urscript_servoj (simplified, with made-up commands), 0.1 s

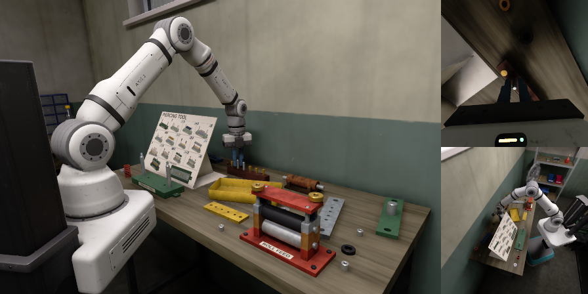R joints 30 44 93 0 43 -52, 564 -293 54, 0 0 -100, 38 -93 -1, 15. Torso joints 541. Base. Camera -495 -453 402, 95 20 -25, 20 -98 -5
servoj([0.5269, 0.7683, 1.6265, 0.0024, 0.7529, -0.9146])
rq_move(220)
set_torso([0.541])
set_base([0.000, 0.000, 0.0000])

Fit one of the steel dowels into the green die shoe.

rq_move(255)
set_base([0.000, 0.000, -0.0001])
